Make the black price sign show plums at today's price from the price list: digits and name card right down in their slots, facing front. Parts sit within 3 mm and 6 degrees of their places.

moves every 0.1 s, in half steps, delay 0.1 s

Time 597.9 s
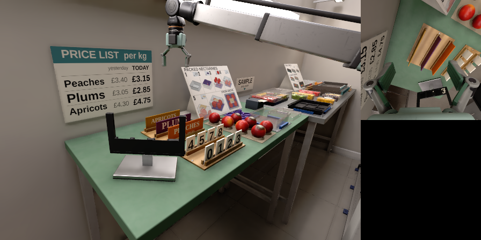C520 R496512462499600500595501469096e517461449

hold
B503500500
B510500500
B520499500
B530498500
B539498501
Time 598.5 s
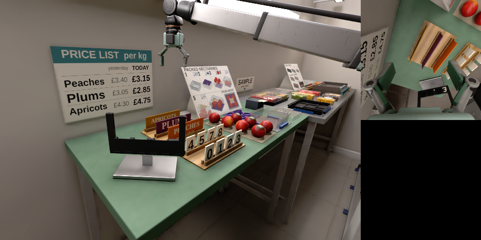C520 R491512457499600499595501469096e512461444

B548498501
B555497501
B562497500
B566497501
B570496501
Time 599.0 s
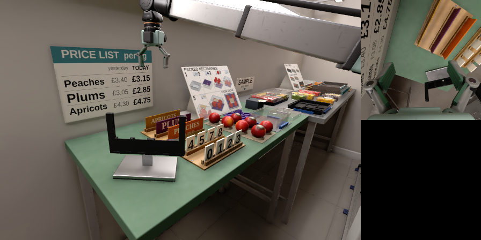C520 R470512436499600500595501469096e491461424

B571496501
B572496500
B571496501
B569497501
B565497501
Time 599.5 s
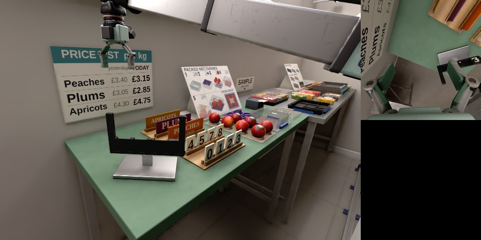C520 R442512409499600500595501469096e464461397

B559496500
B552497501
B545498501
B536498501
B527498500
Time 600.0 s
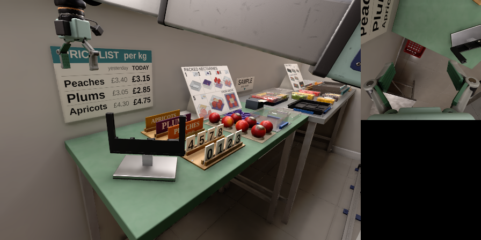C520 R423512391499600500595501470096e444461379

B517499500
hold
hold
hold
hold
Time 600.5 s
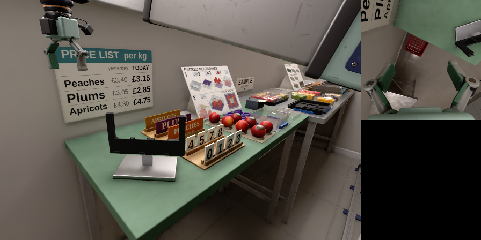C520 R420512388499600500595501470096e441461376

hold
hold
hold
R522506500501502498460
R547512501503506497460
R583520502504510495460
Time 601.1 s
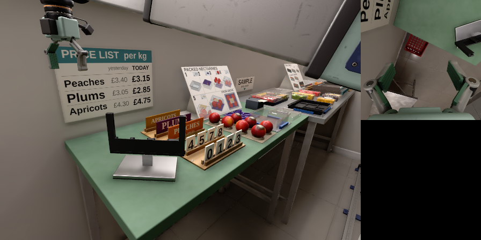C520 R421512388500600500595500469094e443462376

R608526503506514496460
R627530504507516494472
R637534506507518494500
R642534505507518492500
R642534503507518492500
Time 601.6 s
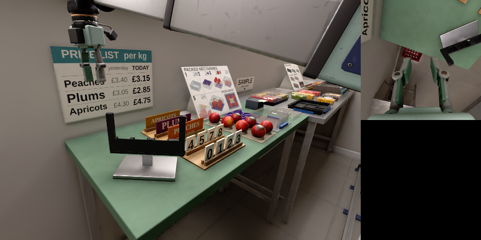C520 R444518389503600504591499460038e465468373

R642534503509518493500
R640534503509518493500
R642534505509518493500
R642534505509518493500
R642534503508518495500
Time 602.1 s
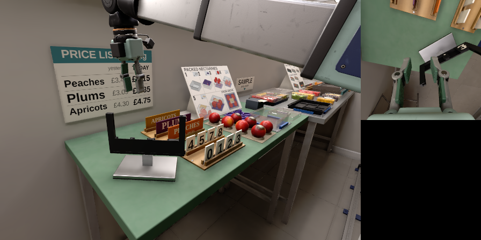C520 R473525390509599509586497448038e490475370

R642534503508516495500
R640534503508516495500
R640534503509516493500
R640534503509518493500
R640536504509518493500
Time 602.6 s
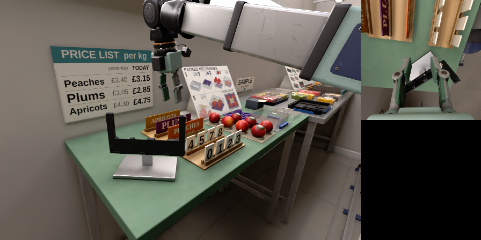C520 R502532390514598514579498438038e515483366

R640542504511518494500
R635552505510516495500
R630562503508514495500
R619570503506510496500
R603566501503508497500
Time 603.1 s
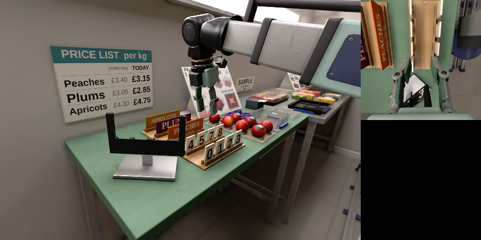C520 R529542391519597518571499430038e537493362

R581558501503504499500
R555544502
R531534503
hold
R504510501
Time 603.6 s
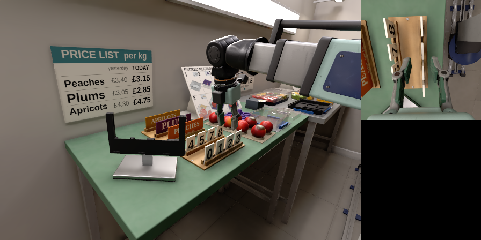C520 R543553392520596519569500428038e547501361

hold
hold
hold
R504514501
R509530505
R512544507
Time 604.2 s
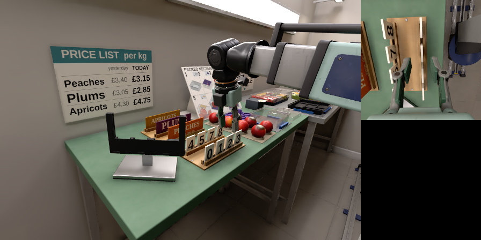C520 R543554392520596519569500428038e547502361

R514548508502500501500
R512542507
R509532505
R505520504
hold
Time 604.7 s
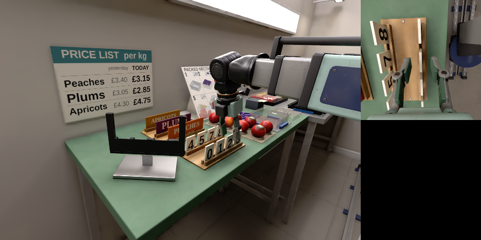C520 R546563393520596520569500428038e549509362

hold
R500502500500500500462
hold
hold
hold
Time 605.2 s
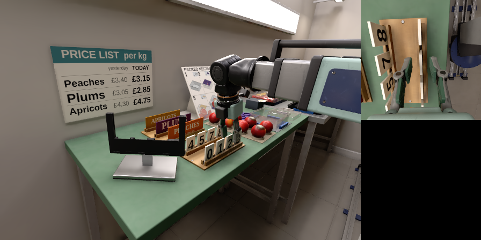C520 R546563393520596520569501428026e550510362

hold
R500500500
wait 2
R500478500
R500452500
R500416500
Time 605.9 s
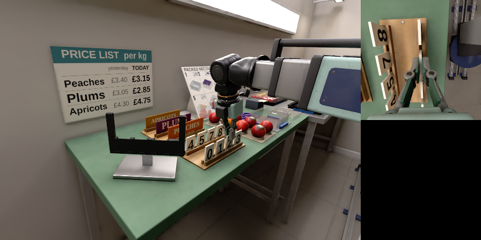C520 R546561393520596520569501428004e550507362

R496390499500498500500
R481380495498480499500
R461384489498458499500
R439412485496430499500
R424444481496410499500
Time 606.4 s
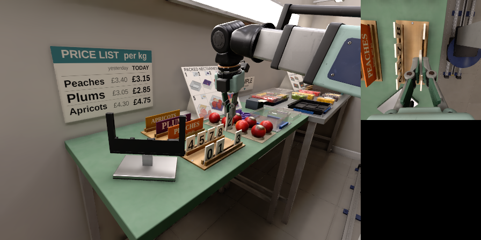C520 R541539392516596522581500442004e547489360

R416470478496396500500
R412482477497392501500
R413486475497390503500
R413488475497390503500
R412488477499390504500
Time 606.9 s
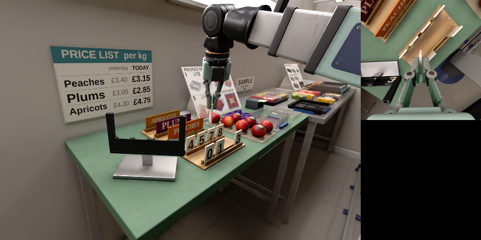C520 R524534387498597525599499512004e541485356

R415488476499390502500
R415488476501390503500
R415488476501390503500
R414488473500390504500
R415490470500390504500
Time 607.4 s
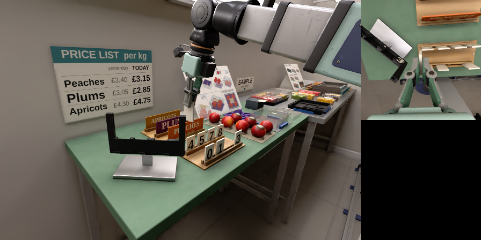C520 R506532383480597515563501578004e535483356

R420494452502392505500
R426500435502400505500
R440506421503426503500
R457512423501456503500
R475518441
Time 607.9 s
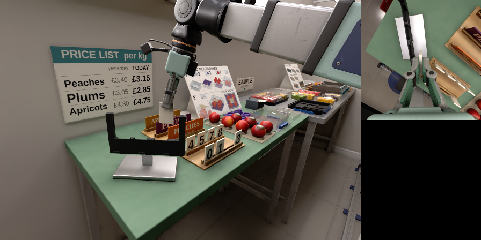C520 R492532370472596502506500600004e526483353

R488520465
R495516485500498500500
hold
hold
hold
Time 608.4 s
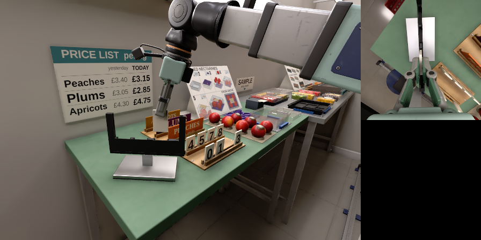C520 R491535366472596501503500600004e525486350

R500514500
R502528501
R502536501
R502534501
R501530498
R500532500
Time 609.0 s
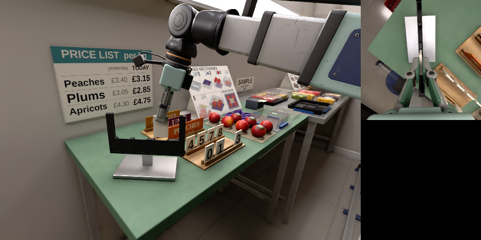C520 R491540366472596501503500600004e525491349

R500544500
R500554500
R500550500
R501538498
R500522500
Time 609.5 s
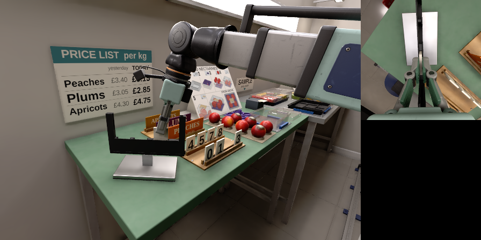C520 R491549366472596501503500600004e526498349

hold
hold
hold
R500504500501500498532
hold
hold
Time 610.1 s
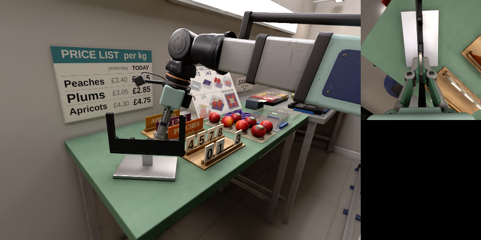C520 R491551366472596501503500600008e525499349

R500502500
hold
hold
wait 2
R500480500
R500458504
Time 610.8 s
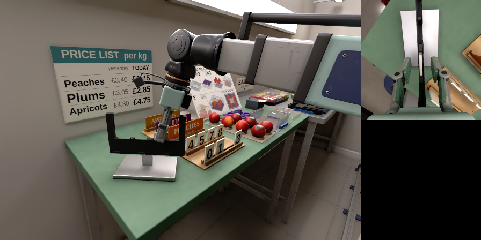C520 R491550366473596501503500600038e525499349

R500432522500504500500
R502420544498512499500
R509436572498536499500
R518462593496562499500
R532490594499584497500
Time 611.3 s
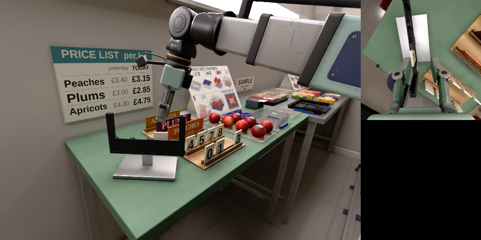C520 R492538375474596504519501598038e525488356

R549506585499596497500
R561514569499602497500
R571518560499604497500
R575518557501606498500
R575520555501604498500
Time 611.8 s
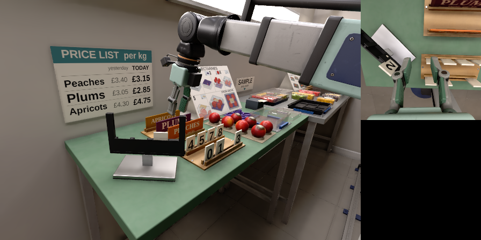C520 R504540390484597519578501563038e530490362

R576520553503604497500
R576520553503604497500
R574520552503606497500
R576520553503606499500
R574520552504604500500
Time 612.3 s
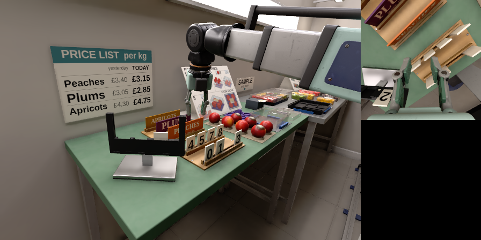C520 R519544401502597525600499494038e534493368

R576522553505604498500
R580530554505600498500
R580536554505592498500
R573538550504568500500
R561538543503542499500
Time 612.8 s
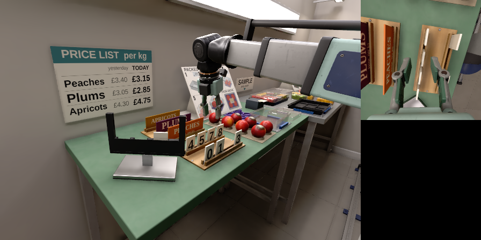C520 R533549411518596522578500437038e537497377

R542532529
R525528518
R512518509
hold
hold
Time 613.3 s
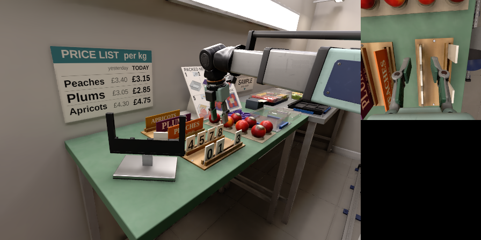C520 R541555416521596520569500428038e542503384

hold
hold
R503520503
R506536507500502500500
R509546510
R507542509
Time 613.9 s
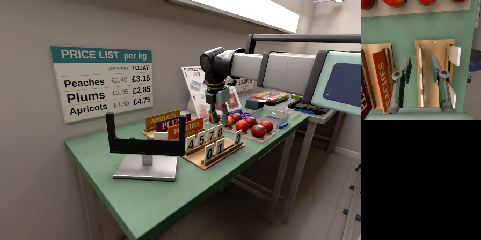C520 R541560417521596520569500427038e543507384

R506528507
hold
hold
R500502500500500500462
hold
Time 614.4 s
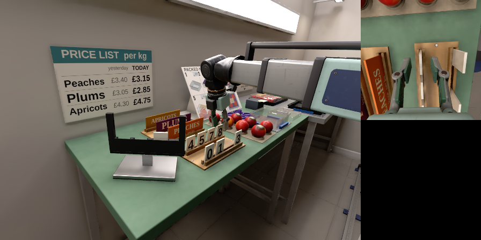C520 R542563418521596520569500427038e544510385

hold
hold
hold
hold
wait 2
R500476500
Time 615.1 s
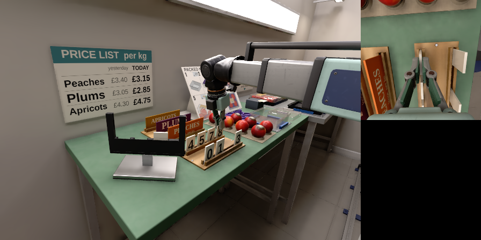C520 R542563418521596520569500427004e544510385

R500450500
R498412499
R495388496500498500500
R480376484500486500500
R462380470498470499500
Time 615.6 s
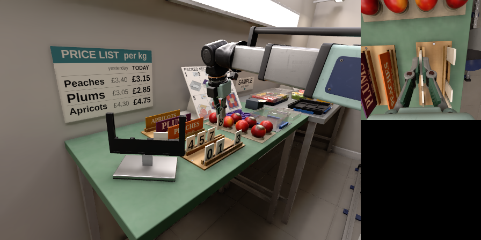C520 R541547417520596520570500428004e543496385

R441406454498446499500
R427438444496424500500
R419466437496410500500
R417480436496404500500
R417486436497402501500
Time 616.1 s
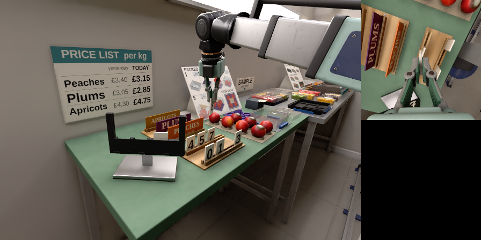C520 R529534408511596525593499464004e538485375

R417488438497402503500
R419486439497402503500
R419488439497402503500
R419488437499402502500
R419490437499402502500
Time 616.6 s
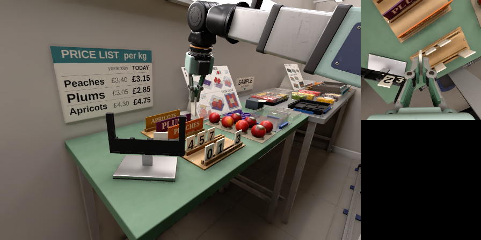C520 R511531394491597524592500538004e533482362

R419494437500402504500
R417496436500402504500
R418500434500402504500
R419502432500402504500
R413508430501404503500
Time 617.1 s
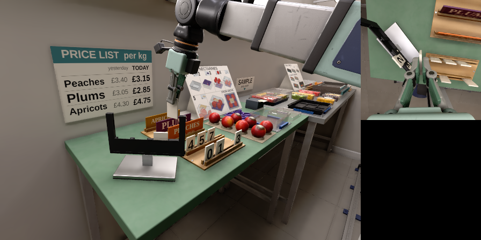C520 R494530380476596512547501588004e526482357

R410510427503410503500
R413512430503432503500
R423512438501456503500
R446516458
R469518475
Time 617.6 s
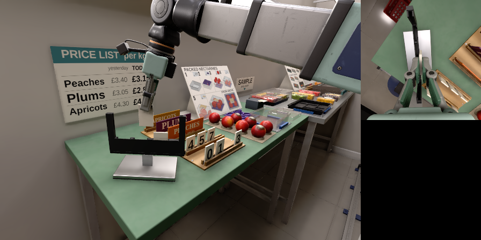C520 R478533367471596502504500600004e514484352

R487516489
hold
hold
hold
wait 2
R499514502
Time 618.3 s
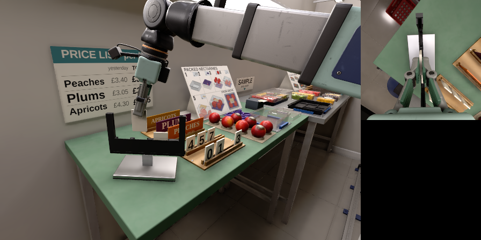C520 R476535366471596501504500600004e512486351

R499526502500498500500
R499534502
R500530500
R502530501
R500532500
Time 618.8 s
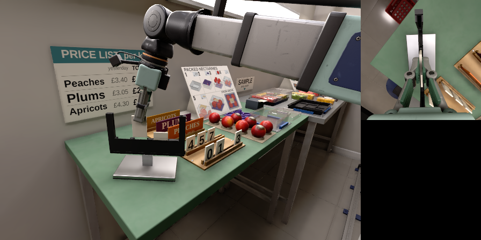C520 R476540366471596501503500600004e512490351

R500544500
R500552500
R500550500
R500538500
R500522500
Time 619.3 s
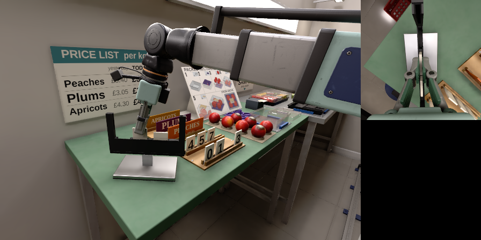C520 R476549366471596501503500600004e512498351

hold
hold
hold
R500502500500500500532
hold
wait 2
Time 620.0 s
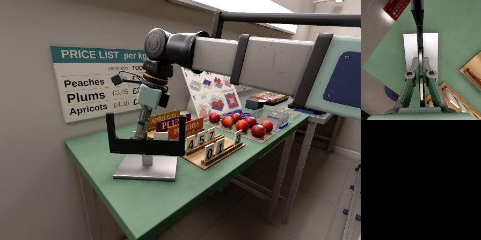C520 R476551366471596501503500600013e513499351

hold
hold
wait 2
R502478501
R507456505500502500500
R527438519500512500500
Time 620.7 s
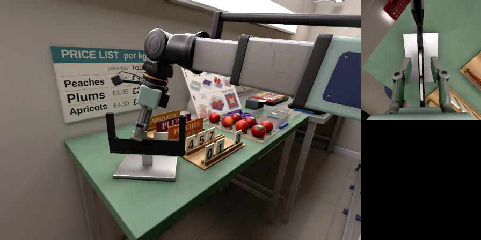C520 R476549366471596501503500600038e513497351

R548438536498526499500
R564458546499552497500
R566486547497578497500
R561506543497598497500
R556516539497606497500
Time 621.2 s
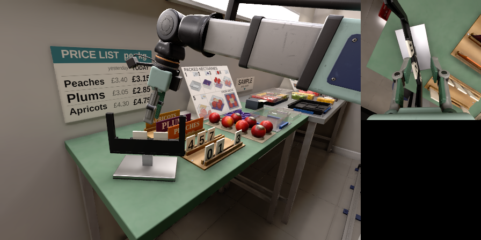C520 R486540374473596508533501594038e521491353

R554518538499610497500
R554518538500610496500
R554518538501610496500
R554516538501610496500
R554518538501610498500
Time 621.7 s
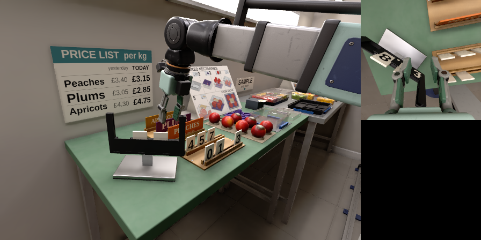C520 R497544381488597523589500545038e523493353

R557518537503610499500
R557518537503610499500
R555518536505610498500
R555520536505610498500
R557524537505606498500
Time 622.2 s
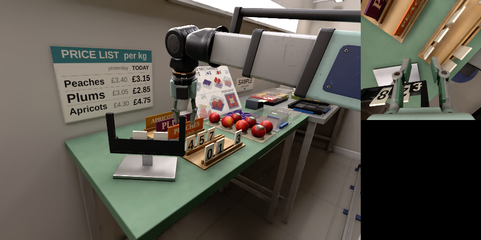C520 R509548389508596526595500470038e522497359

R558528537504586500500
R557530537503560499500
R542530529503534499500
R527526519
R512520509
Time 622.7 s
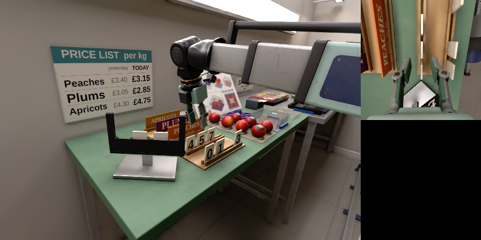C520 R519553396521596520570500429038e525502367

R505510504
hold
hold
hold
R505520504
R508538507497500501500
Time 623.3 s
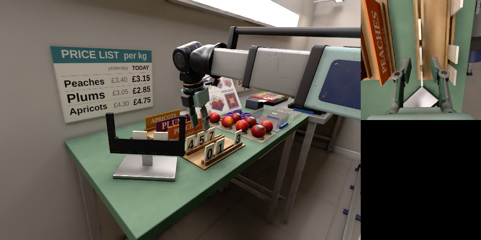C520 R520555397521596521569500428038e526503367

R509548510
R507542509
R505528504500500500500
hold
hold
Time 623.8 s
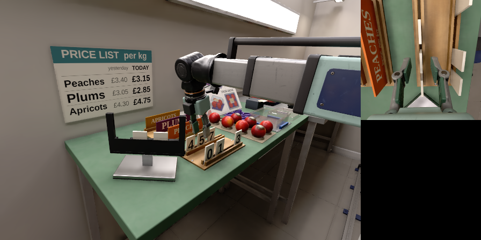C520 R522563398521596520569500428038e527509369

R500502500500500500462
hold
hold
hold
hold
